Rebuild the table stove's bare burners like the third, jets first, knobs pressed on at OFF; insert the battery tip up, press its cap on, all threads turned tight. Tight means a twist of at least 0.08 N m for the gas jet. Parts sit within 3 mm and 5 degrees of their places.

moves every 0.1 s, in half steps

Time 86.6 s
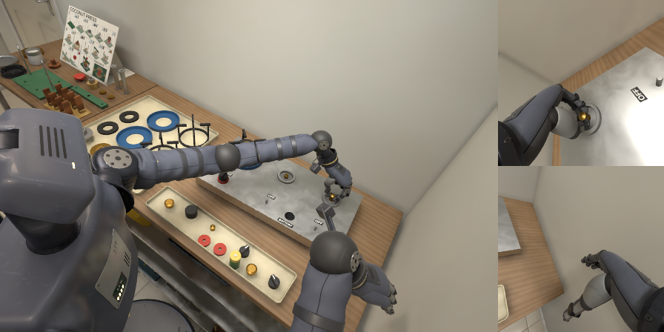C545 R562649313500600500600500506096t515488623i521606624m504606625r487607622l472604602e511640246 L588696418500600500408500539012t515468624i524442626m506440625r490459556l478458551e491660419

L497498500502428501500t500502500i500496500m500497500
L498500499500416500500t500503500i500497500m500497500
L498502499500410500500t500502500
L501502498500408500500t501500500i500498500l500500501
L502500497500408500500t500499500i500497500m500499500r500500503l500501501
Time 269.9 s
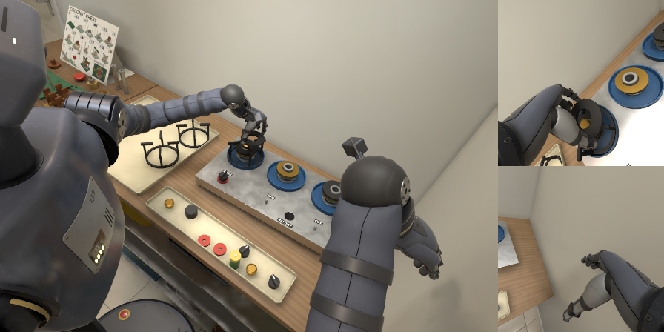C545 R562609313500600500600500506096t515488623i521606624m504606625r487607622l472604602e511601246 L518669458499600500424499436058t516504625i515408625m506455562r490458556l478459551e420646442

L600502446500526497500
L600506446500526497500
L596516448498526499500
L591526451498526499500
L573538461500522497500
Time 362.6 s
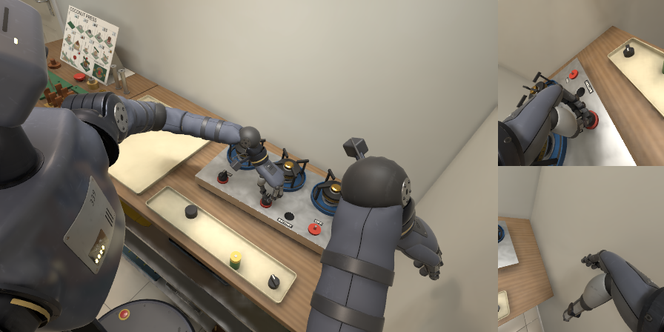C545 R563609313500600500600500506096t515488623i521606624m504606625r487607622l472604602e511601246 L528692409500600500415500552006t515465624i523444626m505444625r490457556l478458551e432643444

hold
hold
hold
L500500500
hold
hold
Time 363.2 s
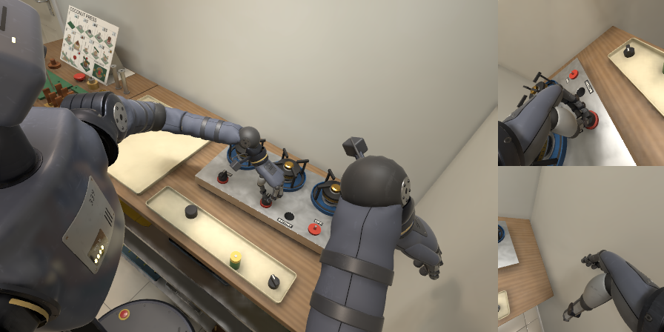C545 R562609312500600500600500506096t515488623i521606624m504606625r487607622l472604602e511600246 L528692409501600500414501552006t515465624i523445626m506444625r490457556l478458551e432643444

hold
Lt505461478i496521489m499518489
Lt502482493i498509496m500508496
Lt500501500i500499500m499500500
Lt500502500i500498500m499498500
Lt500502500i500497500m499497500
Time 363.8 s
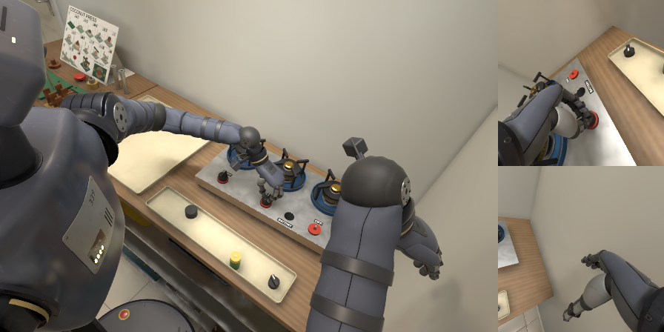C545 R562609312500600500600500506096t515488623i521606624m504606625r487607622l472604602e511600246 L528692409500600500414501552010t515467624i523442626m506442625r490457556l478458551e432643444

Lt500503500i500497500m500497500
Lt500506500i500492500m500493500r500501502l500500502
Lt500504500i500494500m501495500r500502506l500501503
Lr500501505l501503504
Ll501502505
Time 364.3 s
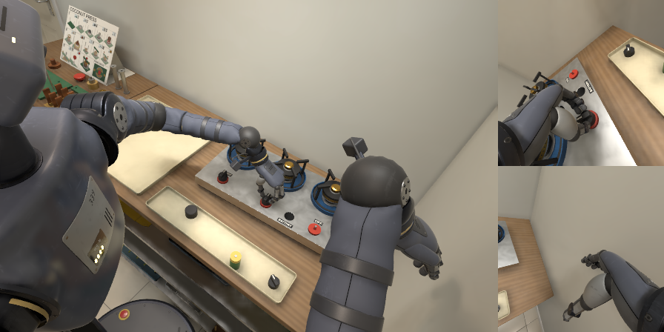C545 R562609313500600500600500506096t515488623i521606624m504606625r487607622l472604602e511600246 L528692409500600500414500552022t515472624i523435626m506435625r490459561l478460554e432643444

Lt500500501i501500500r500500502l500500503
Lr500500502l500500503
Lm500499500r500500502
Lr500500502
Ll501500501
Lr500501501
Lr500501501
L498500499
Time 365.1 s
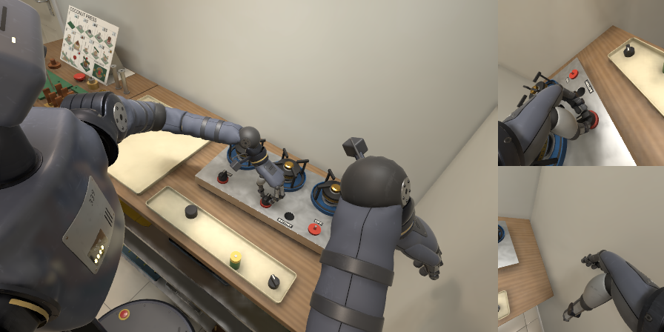C545 R562609313500600500600500506096t515488623i521606624m504606625r487607622l472604602e511600246 L528692409500600500414500552023t515472625i524435626m506434625r490460565l479461559e432643444

hold
hold
L500474500t500501500i500499500
L502452494500496500500
L512454461500480500500
L522472429500462500500
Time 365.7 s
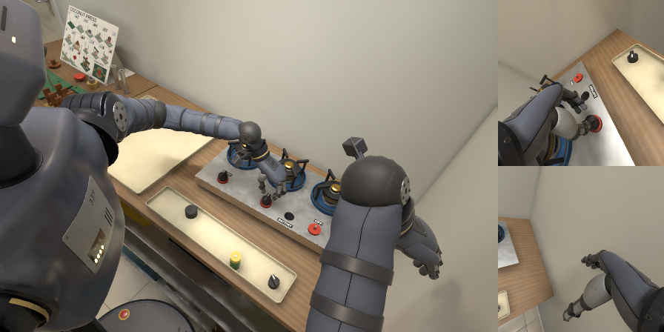C545 R562609313500600500600500506096t515488623i521606624m504606625r487607622l472604602e511600246 L529685406500600500411500546024t515473625i524434626m506434625r490460566l479461559e434642444

L526488404500454500500
L526500391500452500500
L521508387500452500500
L514512387500454500500
L507516389500454500500
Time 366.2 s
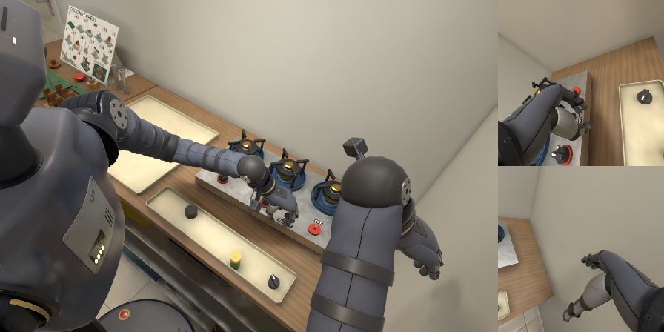C545 R562609312500600500600500506096t515488623i521606624m504606625r487607622l472604602e511600246 L535685377500600499400500503024t515473625i524434626m506434625r490460566l479461559e447660423

L501522390500454500500
L496530391501456498500
L491536397503456500500
L489542416500460500500
L489546439500468500500
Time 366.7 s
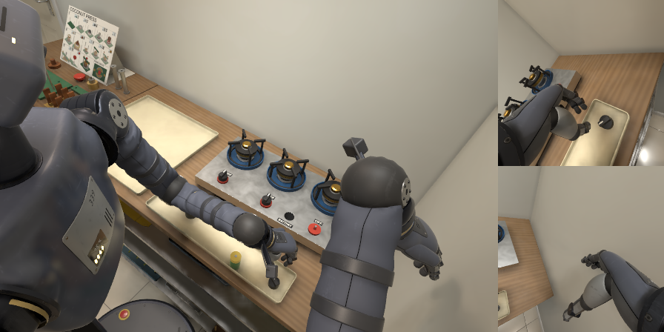C545 R562609312500600500600500506096t515488623i521606624m504606625r487607622l472604602e511600246 L533694349500600499407500462024t515473625i524434626m506434625r490460566l479461559e454672392

L493542467
L497534488500496500500
L500520500
hold
hold
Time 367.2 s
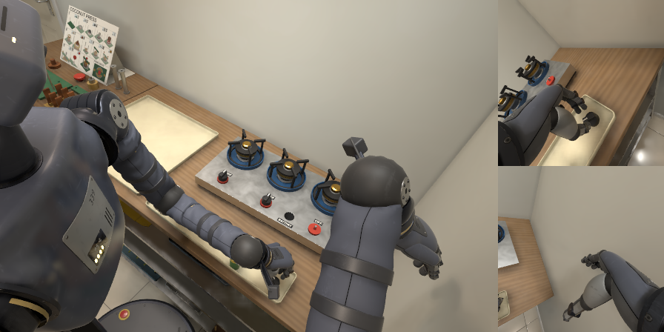C545 R562609313500600500600500506096t515488623i521606624m504606625r487607622l472604602e511600246 L533701344500600499411500455024t515473625i524434626m506434625r490460566l479461559e452674386

L500500500
hold
hold
L500516503
L502532501503502500500
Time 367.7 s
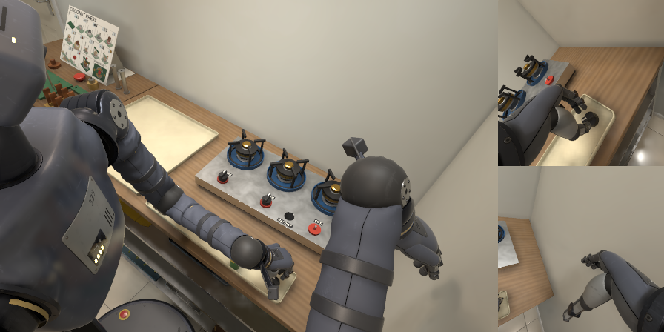C545 R562609313500600500600500506096t515488623i521606624m504606625r487607622l472604602e511600246 L533704344500600500410500456024t515473625i524434626m506434625r490460566l479461559e451674386

L500532500
L500524500
L498516499
hold
L500500500
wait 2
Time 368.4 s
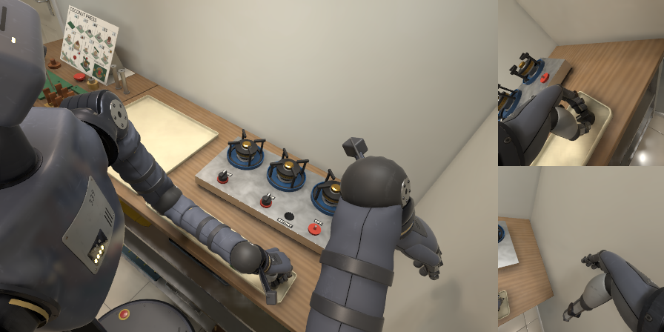C545 R562609312500600500600500506096t515488623i521606624m504606625r487607622l472604602e511600246 L533708344500600501410501456024t515473625i524434626m506434625r490460566l479461559e450674386

hold
Lt500493500i500506500m500504501
hold
Lt500494500i500506500m500505500
Lt500494500i500506500m500506500
Lt500499500i500506500m500506500
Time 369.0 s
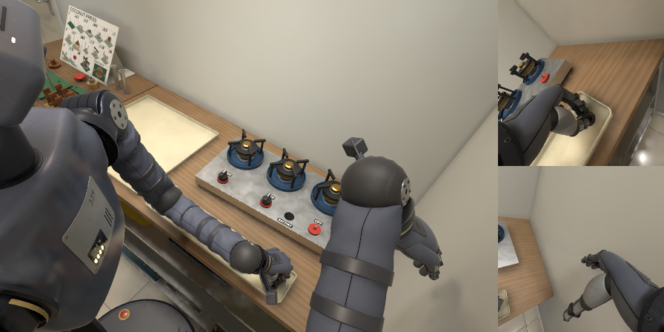C545 R562609312500600500600500506096t515488623i521606624m504606625r487607622l472604602e511600246 L533708344500600501410501456010t515466625i525441626m506441626r490460566l479461559e450674386

Li499501499m500503499
Lt502480492i498509496m499508495r500500499l500500499
Lt505461481i496517492m499515491r500500497l500500498
Lt507452470i495524488m499521487l501500497
Lt507454471r500500497
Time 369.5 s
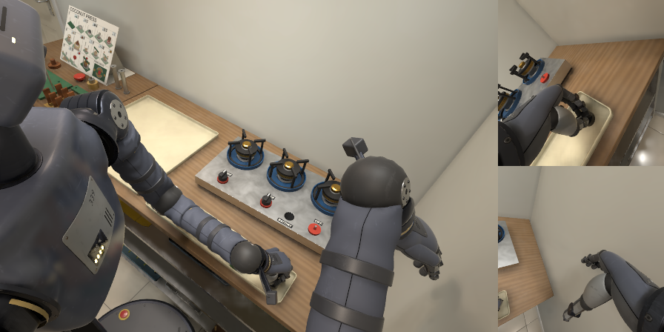C545 R562609312500600500600500506096t515488623i521606624m504606625r487607622l472604602e511600246 L533708344500600501410501456006t515463624i524443625m506443625r490460563l479461557e450674386

Lr500500497l501499497
hold
Lt507456472r500500497l500500498
Ll500500498
Li495525488r500499497l500500498
L500486500
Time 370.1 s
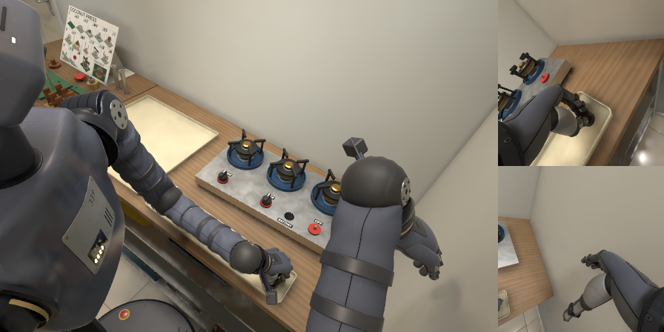C545 R562609312500600500600500506096t515488623i521606624m504606625r487607622l472604602e511600246 L533708344500600501410501456005t515463624i523443625m505443625r490460559l479460553e450674386

L500462503500502500500m500522487l500499499e512496507
L510436513500510500500e523488523
L524416528500526500500r500499499l500499499e534480541
L541414549500540500500e540470563
L556428568499550502500
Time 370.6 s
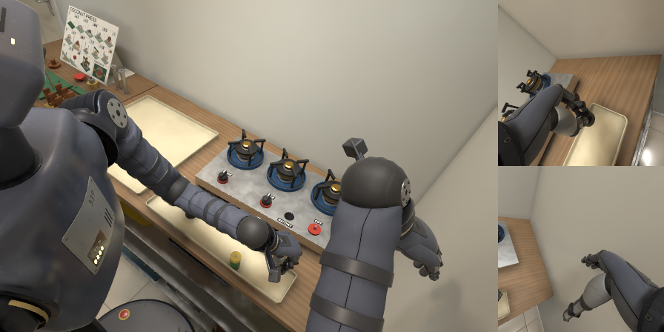C545 R562609312500600500600500506096t515488623i521606624m504606625r487607622l472604602e511601246 L538691350501600501404501473005t515463624i524443626m506443625r490458557l478459551e457670395

L567446580499556502500r499499499l500499499
L571462585500558500500
L571476588498560499500
L571488588498560499500
L566500581498554499500
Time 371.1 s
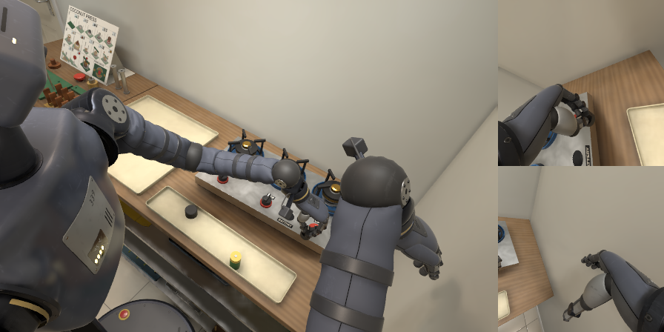C545 R562609313500600500600500506096t515488623i521606624m504606625r487607622l472604602e511601246 L557681373500600501404500528005t515463624i524443626m506442625r490457556l478458551e466655416

L556510568498548499500
L539520548498536499500
L522528524498518499500
L508524509500506500500
hold
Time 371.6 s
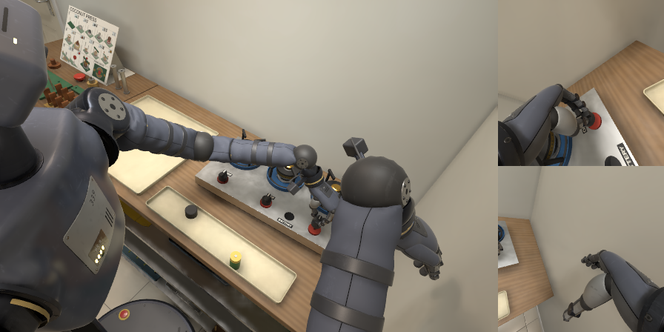C545 R562609313500600500600500506096t515488623i521606624m504606625r487607622l472604602e511601246 L567686384500600499415500553005t515463624i524443626m506442625r490457556l478458551e471649419

L498502499501500498500
hold
hold
hold
L500500500500496500500
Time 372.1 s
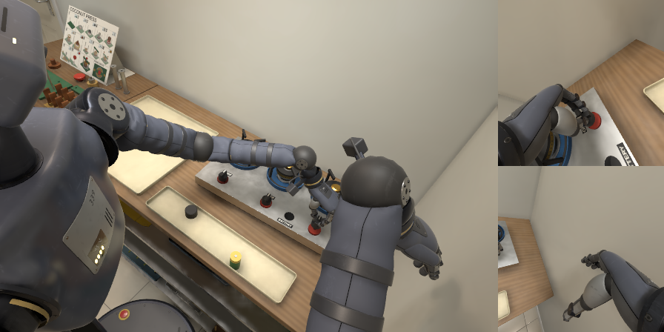C545 R562609313500600500600500506096t515488623i521606624m504606625r487607622l472604602e511601246 L566687384501600500415501553005t515463624i524443626m506442625r490457556l478458551e471649419

L502502501500492500500
L502506501500494500500
L501512498
L500520500
L500524500
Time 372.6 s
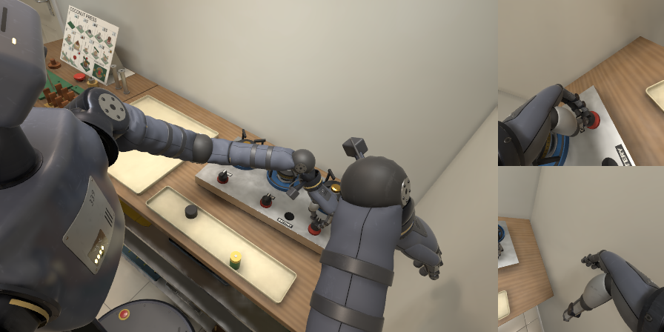C545 R562609313500600500600500506096t515488623i521606624m504606625r487607622l472604602e511601246 L567690384501600500413501550005t515463624i524443626m506442625r490457556l478458551e470651418

L500518500
L498510499
L497504500
hold
hold
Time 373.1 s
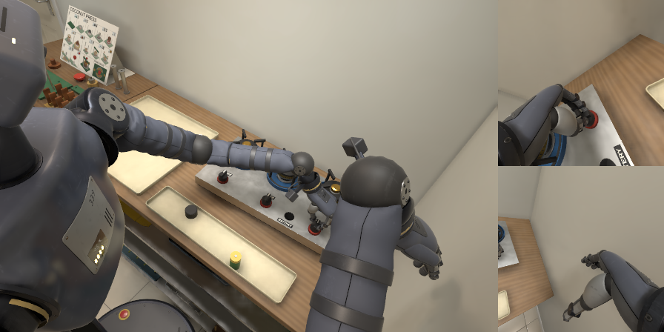C545 R562609313500600500600500506096t515488623i521606624m504606625r487607622l472604602e511601246 L567692384501600500413501550005t514463624i524443626m506442625r490457556l478458551e470651417

L500510500
L500518500
L497524500
L497532500
L500540500
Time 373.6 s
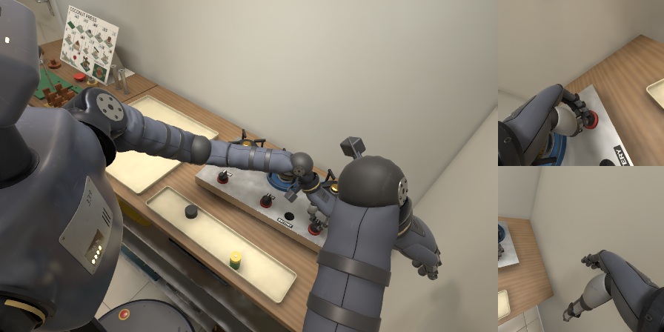C545 R561609312500600500600500506096t515488623i521606624m504606625r487607622l472604602e511601246 L567692384502600499413502550005t514463624i524443625m506443625r490457556l478458551e470651417

L499546502
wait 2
L500544500
R512504501
L500542500
L500530500
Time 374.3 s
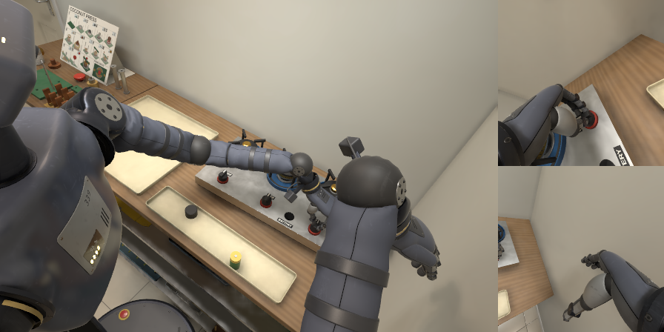C545 R561608312501600500600499506096t515488623i521606624m504606625r487607622l472604602e511601246 L567692384503600499413503550005t514463624i524444625m506443625r490457556l478458551e470652417

L500516500
R509504505 L499506502
L497496500
L498494499
hold
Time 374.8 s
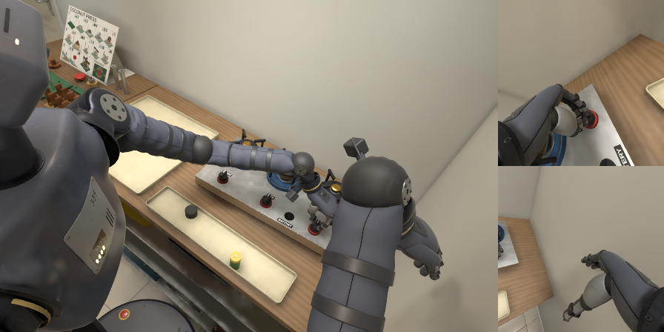C545 R563609313500600500600500506096t515488623i521606624m504606625r487607622l472604602e511601246 L567692385500600500413501550005t514463624i524444625m506443625r490457556l478458551e470651417

hold
Lt503475489i497512495m500512494
Lt500501500i500501500m500501500
Lt500501500i500499500m500499500
Lt500502500i500498500m499498500
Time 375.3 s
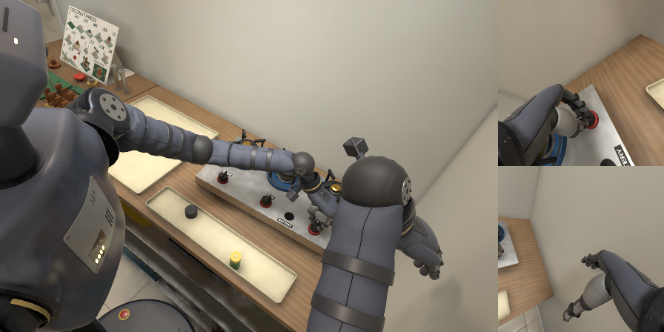C545 R563609313500600500600500506096t515488623i521606624m504606625r487607622l472604602e511600246 L567692384501600500413501550010t514466624i524442626m506441626r490457556l478458551e470651417

Lt500502499i500497499m500497499
Lt500507499i500493499m500493499r500501502l500501501
Lt501506500i500494500m500494500r500502506l501503503
Lt501504501m500497501r500501505l500501504
Ll501501503
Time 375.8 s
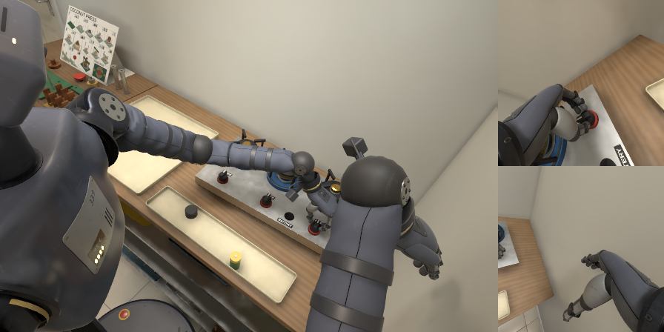C545 R562609313500600500600500506096t515488623i521606624m504606625r487607622l472604602e511601246 L567692384501600500413501550023t515473624i524435625m506434626r490459561l478460554e470651417

Lt500499500m501501500r500500502l501501505
Lt500499500r500500502
Lr500500502l500500504
Lr500500502
L500488500t500508500i500492500m500491500r500500502
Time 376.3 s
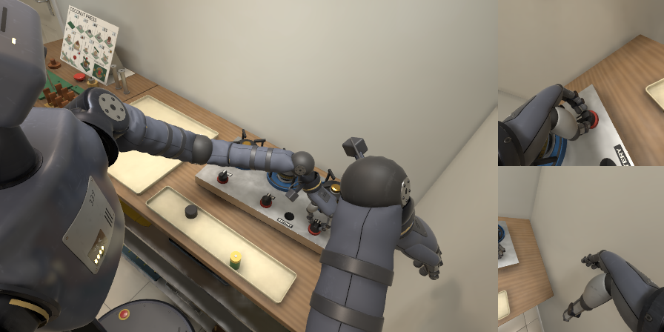C545 R562609313500600500600500506096t515488623i521606624m504606625r487607622l472604602e511601246 L567691384501600500413501550023t515472624i524434625m507435625r490459564l478461559e470651417

L500464500t500511500i500489500m500488500r500500502
L479448491500504500500t500510500
L440450474500514500500r500501501
L409462460500522500500
L396474455499522502500
